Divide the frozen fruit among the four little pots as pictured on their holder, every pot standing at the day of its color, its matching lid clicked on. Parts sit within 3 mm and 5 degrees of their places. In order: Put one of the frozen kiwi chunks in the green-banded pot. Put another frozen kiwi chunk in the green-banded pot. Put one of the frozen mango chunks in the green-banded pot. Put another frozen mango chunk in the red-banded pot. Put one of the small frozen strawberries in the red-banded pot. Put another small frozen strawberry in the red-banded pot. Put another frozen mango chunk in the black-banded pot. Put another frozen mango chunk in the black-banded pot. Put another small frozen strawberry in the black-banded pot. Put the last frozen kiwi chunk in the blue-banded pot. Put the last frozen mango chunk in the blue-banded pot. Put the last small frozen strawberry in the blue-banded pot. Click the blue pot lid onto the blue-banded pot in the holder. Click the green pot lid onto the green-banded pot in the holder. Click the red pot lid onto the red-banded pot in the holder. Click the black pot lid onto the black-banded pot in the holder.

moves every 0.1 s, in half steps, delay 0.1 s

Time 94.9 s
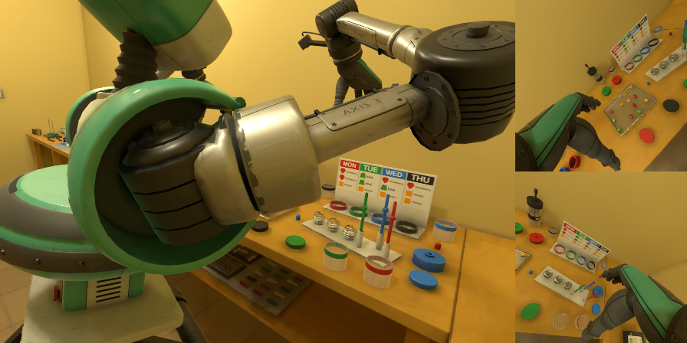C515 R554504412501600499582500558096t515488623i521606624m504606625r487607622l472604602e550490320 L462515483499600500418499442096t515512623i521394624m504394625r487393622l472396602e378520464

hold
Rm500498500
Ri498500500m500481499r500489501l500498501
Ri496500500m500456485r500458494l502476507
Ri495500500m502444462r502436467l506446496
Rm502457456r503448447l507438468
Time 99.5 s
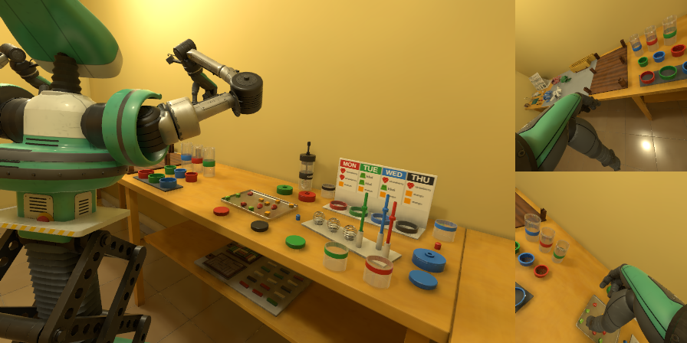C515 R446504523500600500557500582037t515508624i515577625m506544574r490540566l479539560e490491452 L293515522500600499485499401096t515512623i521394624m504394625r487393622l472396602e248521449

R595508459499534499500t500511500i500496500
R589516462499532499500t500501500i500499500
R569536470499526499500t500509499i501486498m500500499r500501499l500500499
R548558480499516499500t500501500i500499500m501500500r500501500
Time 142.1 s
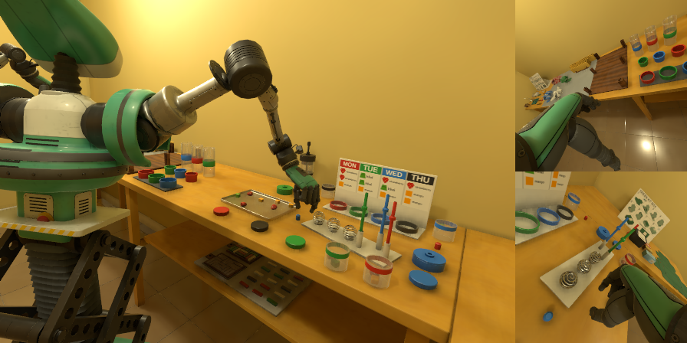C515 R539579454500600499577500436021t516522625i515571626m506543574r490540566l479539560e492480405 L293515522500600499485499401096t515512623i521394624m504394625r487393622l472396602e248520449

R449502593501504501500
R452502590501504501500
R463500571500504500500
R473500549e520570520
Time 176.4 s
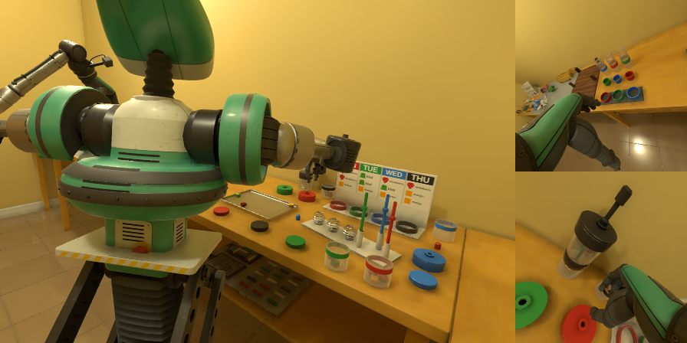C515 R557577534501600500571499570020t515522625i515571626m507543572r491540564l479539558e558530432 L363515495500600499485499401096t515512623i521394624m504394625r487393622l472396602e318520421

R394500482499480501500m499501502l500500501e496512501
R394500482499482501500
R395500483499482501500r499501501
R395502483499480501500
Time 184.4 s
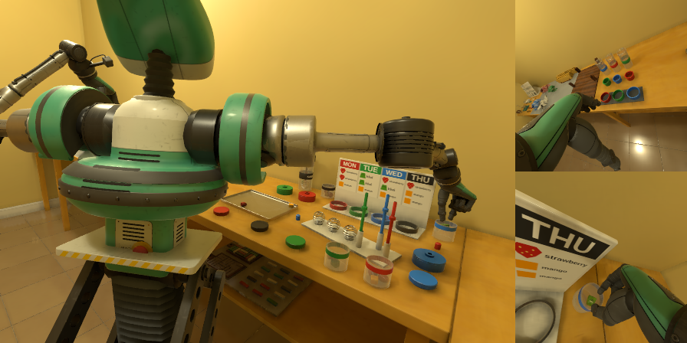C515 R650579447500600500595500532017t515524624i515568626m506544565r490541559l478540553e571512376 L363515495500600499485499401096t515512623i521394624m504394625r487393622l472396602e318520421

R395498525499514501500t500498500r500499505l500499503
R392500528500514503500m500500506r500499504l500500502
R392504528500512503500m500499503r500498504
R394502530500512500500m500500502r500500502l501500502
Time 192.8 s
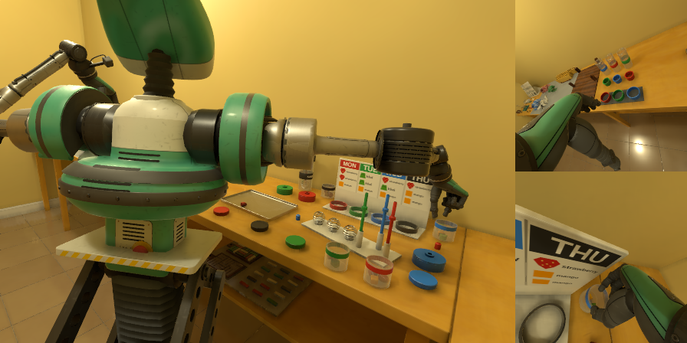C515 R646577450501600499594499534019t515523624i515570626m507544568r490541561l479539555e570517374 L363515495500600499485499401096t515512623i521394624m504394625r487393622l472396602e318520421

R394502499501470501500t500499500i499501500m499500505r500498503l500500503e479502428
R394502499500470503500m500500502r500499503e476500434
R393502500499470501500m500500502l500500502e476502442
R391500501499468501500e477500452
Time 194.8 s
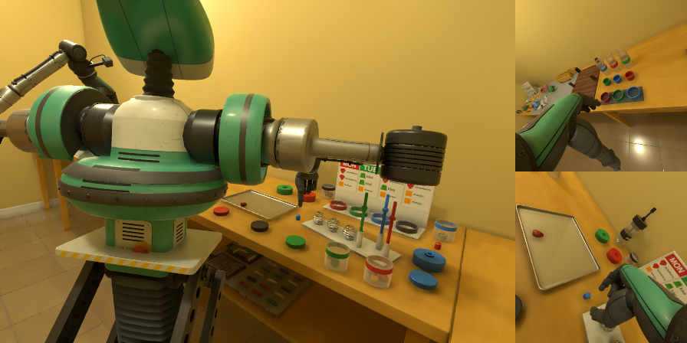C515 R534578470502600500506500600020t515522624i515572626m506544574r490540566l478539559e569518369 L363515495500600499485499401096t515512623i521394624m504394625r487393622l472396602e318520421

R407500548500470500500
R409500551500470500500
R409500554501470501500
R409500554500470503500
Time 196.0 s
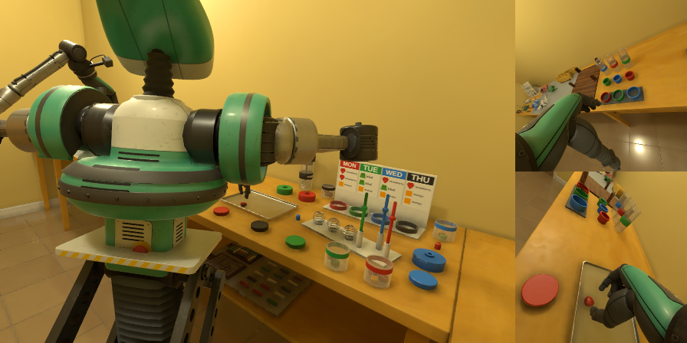C515 R488586496501600500455501589020t515522624i515572626m506544574r490540566l478539559e565521422 L363515495500600499485499401096t515512623i521394624m504394625r487393622l472396602e318520421

hold
hold
hold
R503512500500498500500
R503526500500496500500t500503500i500496500
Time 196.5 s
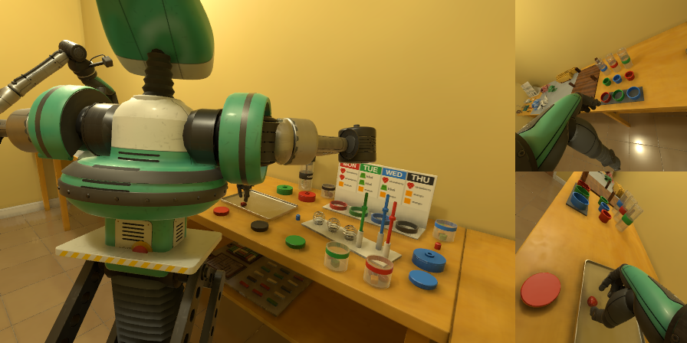C515 R488588496501600500455500589020t515522624i515572626m506544574r490540566l478539559e565522422 L363515495500600499485499401096t515512623i521394624m504394625r487393622l472396602e318520421

R503532500501494501500t500505500i500494500
R501528499t500505500i500494500
R501516499t500505500i500493500
R501506499500498500500t500504500i501494500
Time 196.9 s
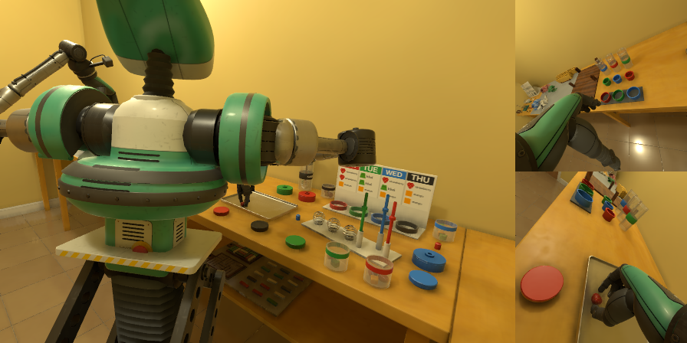C515 R488594496501600501452500588013t515527624i515566626m506544574r490540566l478539559e565524422 L363515495500600499485499401096t515512623i521394624m504394625r487393622l472396602e318520421

Rt500504500i501493500
Rt500504500i501493500
Rt500503499i500495498
Rt501508498i501492497m500500498r500500498l501500499
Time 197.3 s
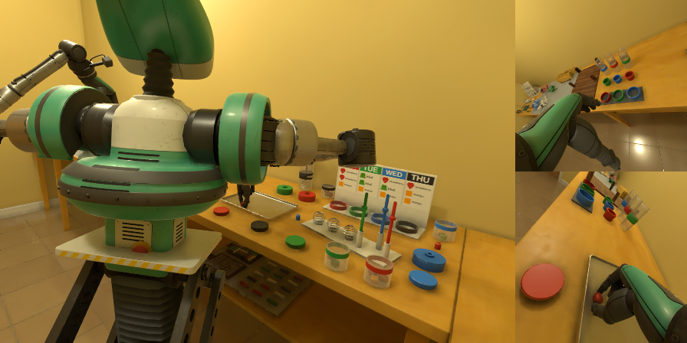C515 R489594496501600501451500587009t515529625i515562627m506544574r490540566l478539559e565524422 L363515495500600499485499401096t515512623i521394624m504394625r487393622l472396602e318520421

Rt501512496i502488495m500500497r500500497l501500497
Ri502489496
R501496499t501513497i502489497m500500497r500500497
R511476497500504500500t501509498i501493498m500500497r500500497l500500498
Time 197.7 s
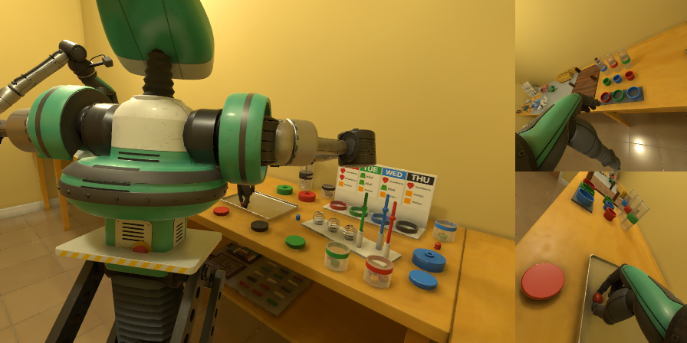C515 R489594496501600501451500587007t515530624i516560625m506544572r490540563l479539556e565524422 L363515495500600499485499401096t515512623i521394624m504394625r487393622l472396602e318520421

R528454494500506500500t500506499i500496499m500500497l500500498
R552444487500510500500t500505499i500495499m500500497r500501497l500500498
R576442480500516500500m500500497l500501499
R589444476500520500500i501494498l500501499
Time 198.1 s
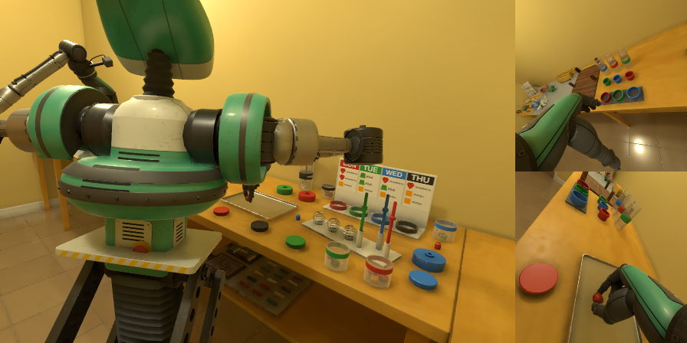C515 R497585494501600501457500590008t515530624i515561626m506544568r490540560l479540554e569520411 L362515495500600499485499401096t515512623i521394624m504394625r487393622l472396602e318520421

R592448470500522500500t501507498i501492498r499501499
R592454468500526500500t501509498i501491498m500500498r499501499l500501499
R593462463499528499500t501510497i501491497r500501498l500501498
R596466460499530499500t502511497i502489497m500501498r500501498
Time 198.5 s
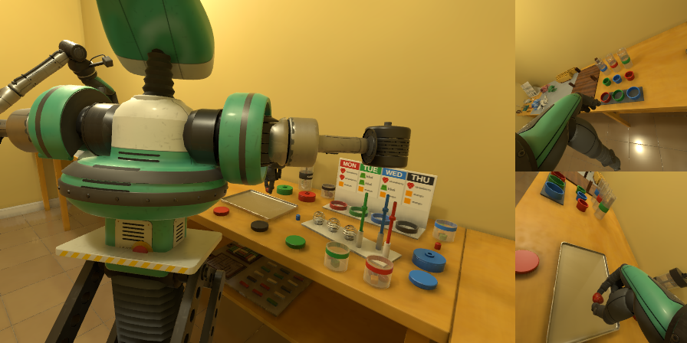C515 R517574488500600501474499597008t515530624i515561626m507544566r490541559l478541553e572518391 L363515495500600499485499401096t515512623i521394624m504394625r487393622l472396602e318520421

R596472458499530501500t502512497i502488496m500501498r500501498
R596478455499532501500l500500499e490502414
R596482452499534499500r500501499e485508417
R595486451499534499500t501511497i502490497m500500499e479510422
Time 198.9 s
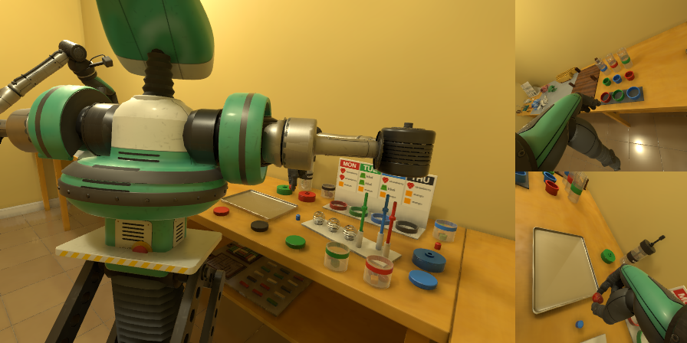C515 R538569478500600501498499600008t516530624i516560626m507545563r490542557l478541551e570518371 L363515495500600499485499401096t515512623i521394624m504394625r487393622l472396602e318521421

R595488451500534500500t501512496i502489496e475506429
R598494451500534500500t500508498i501492498e473504436
R596494452499532499500t500505499i500495499m500499501r500500501l501500501e475504443
R598494453499532499500m500499502r500499502e476506453
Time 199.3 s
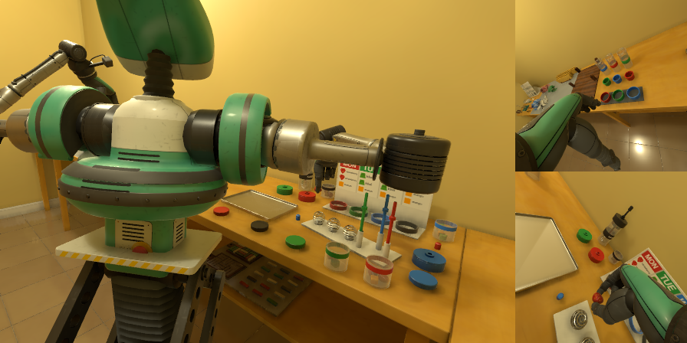C515 R559566467500600501523499597008t516530624i516561626m507545563r490543556l478541551e564519357 L363515495500600499485499401096t515512623i521394624m504394625r487393622l472396602e318521421

R599496455499532499500i501494498m500499503l501499502e479506462
R599498455500532500500
R599498458500530500500t501506498r500500501
R600500459499530499500m500500501e492498486
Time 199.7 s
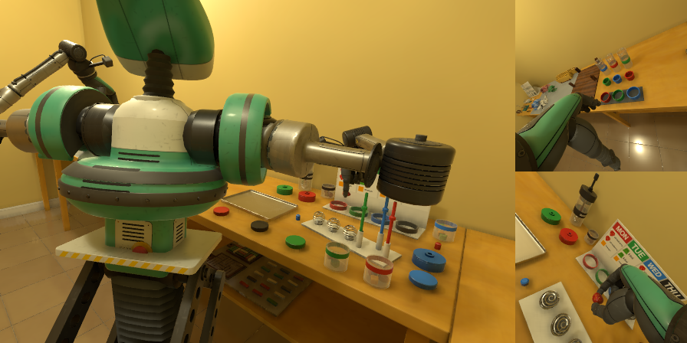C515 R581566457500600501546499589008t515530625i516561626m507544565r490542558l479540553e560520350 L363515495500600499485499401096t515512623i521394624m504394625r487393622l472396602e318521421

R600498462499528499500e496502493
R603500465500528500500e500502500
R603502468500528500500t501507498i501493498e504504507
R605500472499528499500t500509498i501492497m500500499r500500499l500501499e511500517
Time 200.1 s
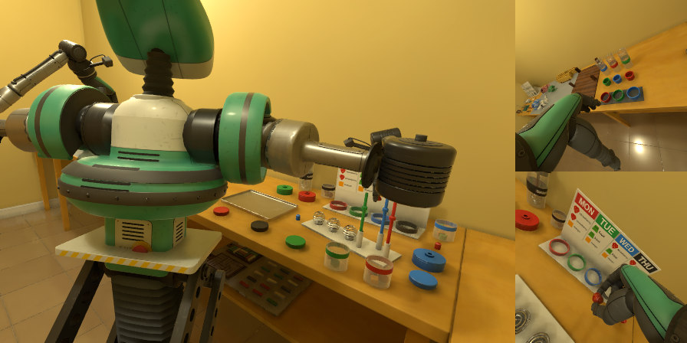C515 R603566449499600500564500577008t516530624i516561626m507544566r490542559l479540553e560520350 L363515495500600499485499401096t515512623i521394624m504394625r487393622l472396602e318521421

R605502475499528499500t500510498i501490497m500501498r500501498e516496524
R605506480501528499500t500511498i501489497e518494530
R606510487501528499500t501512497m500501498r499501498l500501499e523494540
R606516496500530497500i502488497e527496552
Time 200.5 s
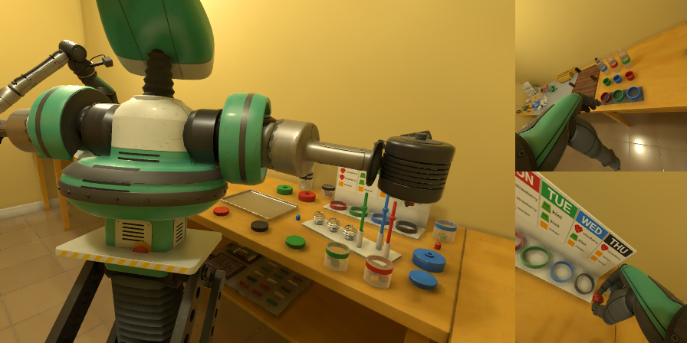C515 R626567444499600501578500562007t515530624i515561626m507545564r490543557l478541552e564519356 L363515495500600499485499401096t515512623i521394624m504394625r487393622l472396602e318520421

R603524504499530499500i502488496l500500499e528496565
R595534513499528499500m500500499e530500575
R582538520500526497500
R565534523500522497500
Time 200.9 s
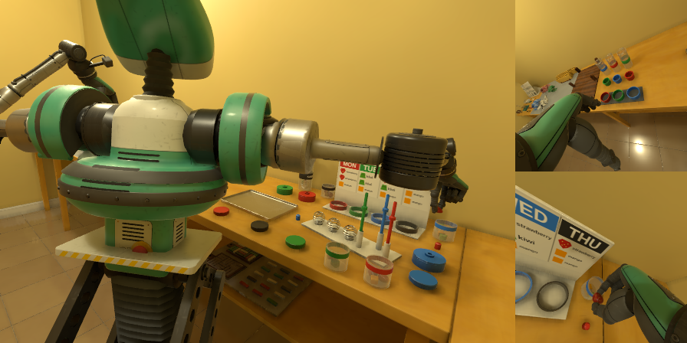C515 R647573445499600500590501544007t515531624i516561626m507545563r490543556l478542551e570519372 L363515495500600499485499401096t515512623i521394624m504394625r487393622l472396602e318520421

R545528520499516499500
R524516513
hold
Rt501509497i501491497
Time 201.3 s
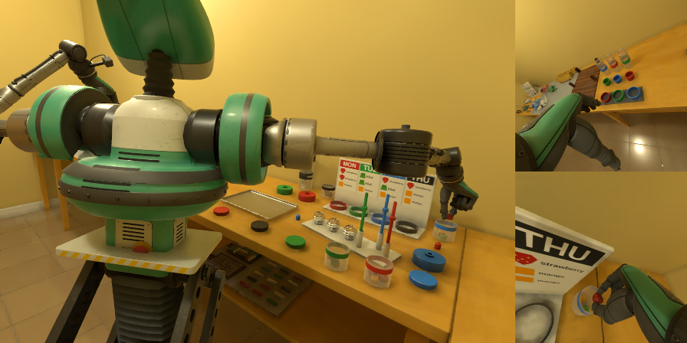C515 R656578448499600500594501535007t515531624i516561626m507545563r490543556l478542551e572518381 L363515495500600499485499401096t515512623i521394624m504394625r487393622l472396602e318520421

R499500501501500499500t501506498i501494498
Rt501505499i501495499m500499502r500499501l501500501
R500500500m500499503r500499502l501499502
R499502501t500504499i500496499m500500502
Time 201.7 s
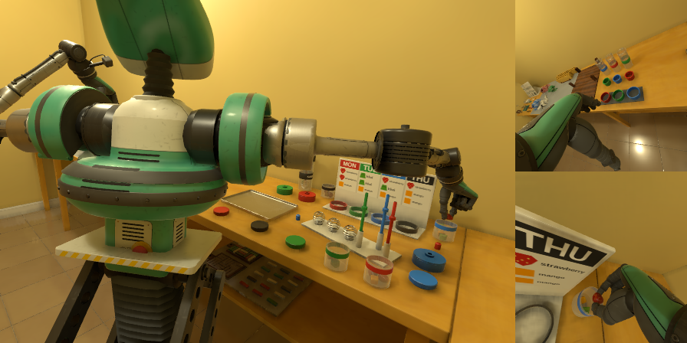C515 R656578448500600500594500535008t515530624i516561626m507545563r490543556l478542551e572518381 L363515495500600499485499401096t515512623i521394624m504394625r487393622l472396602e318520421

R492514503t500502499i500498499m500501499r500501500l500500499
R486524506499500499500t500499500i500500499m500500498r500501498
R490518504t500499500i500501500m500500498
Rt500498500i500502500m500500499
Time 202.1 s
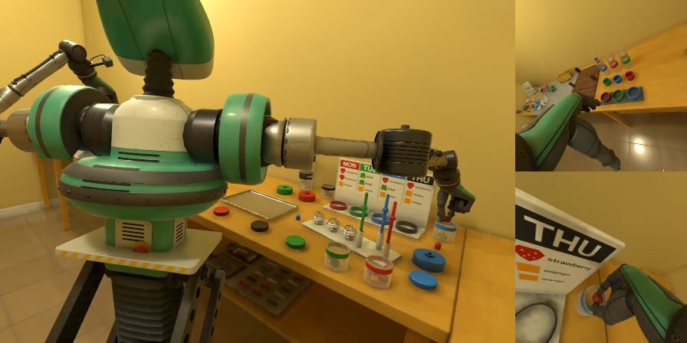C515 R654581449500600500594500535010t515529624i515562625m507545563r490543557l478541551e572518380 L363515495500600499485499401096t515512623i521394624m504394625r487393622l472396602e318520421

Rt500498500
R500500500i500501500
R500490500
R501480499
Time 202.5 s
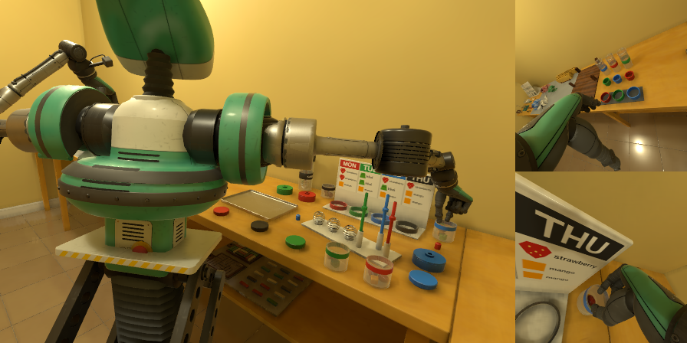C515 R654581449500600499594500535012t515527624i515564626m507545563r490543556l478541551e572518380 L363515495500600499485499401096t515512623i521394624m504394625r487393622l472396602e318520421

R500476500i499502500m500500503r500499502l500499501
R499478501t500501500i500502500m500500505r500498506l501498505
R500486500m500497506r500499505l501499504
R500494500m499499507r500499503l501499503
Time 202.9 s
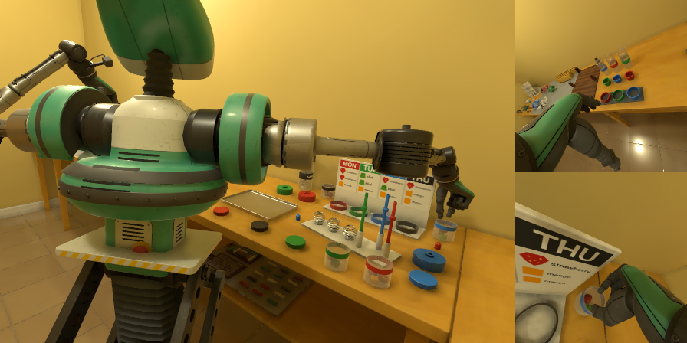C515 R654577449501600500594500535013t515527624i515566626m507545565r490542558l478540552e571518379 L363515495500600499485499401096t515512623i521394624m504394625r487393622l472396602e318520421

Rm499501504r500500502l500500502
Rm499501504r500500502
Rm500500502r500500502l500500502
Rt500496501i500506501m500499505r500500502
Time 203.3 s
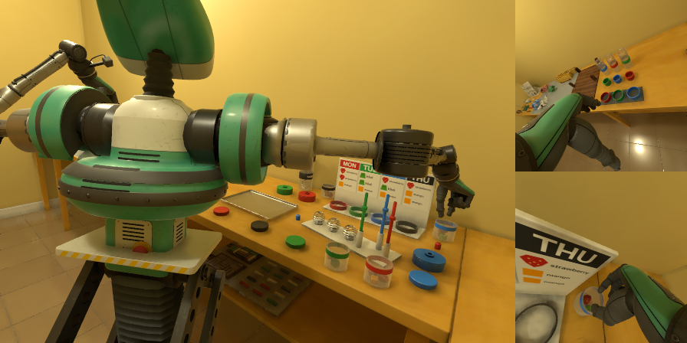C515 R654576449500600500594500535012t515528624i515566626m506544572r490541563l478539557e571518379 L363515495500600499485499401096t515512623i521394624m504394625r487393622l472396602e318520421

Rt499484502i501518502m499501520r500500502l501500502
Rt500470501i504530501m498528545
Rt500466498i504531498m499552547r500500501
Rt501474497i506521497m500555531r500499501l500500501
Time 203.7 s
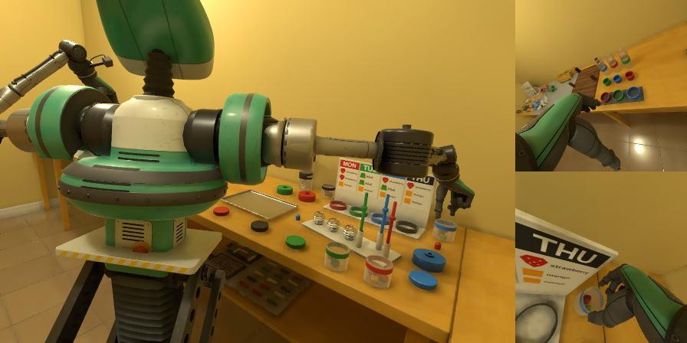C515 R654576449500600500594500535064t515501626i518595627m505565616r490541565l479539559e571518379 L363515495500600499485499401096t515512623i521394624m504394625r487393622l472396602e318520421

Ri505511497m502540509
Rm502519501r500499501
Rm501508499
hold
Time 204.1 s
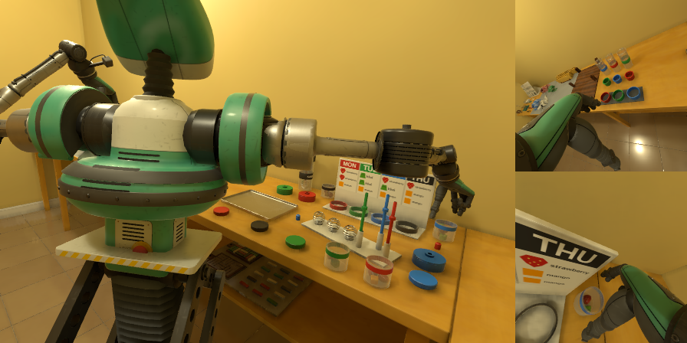C515 R654576449500600500594500535096t515488623i523606624m506605626r490540566l478539559e571518379 L363515495500600499485499401096t515512623i521394624m504394625r487393622l472396602e318520421

hold
R500498500
Re500490503 Le499500501
hold
R500498500e501488504 Le499500501
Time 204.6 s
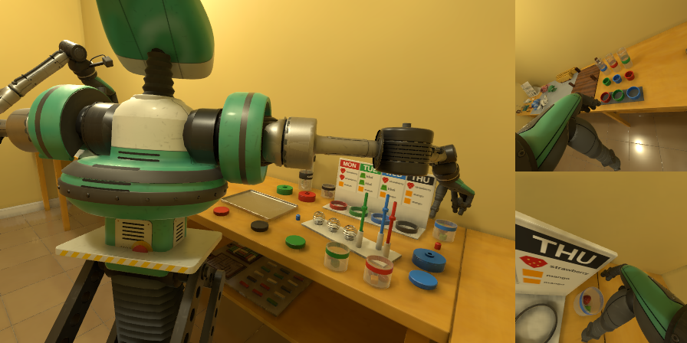C515 R654576449500600500594500535096t515488623i523606624m506606625r490540566l478539559e571517380 L363515495500600499485499401096t515512623i521394624m504394625r487393622l472396602e318520421

Re501490504 Le499502501
hold
R501498501
hold
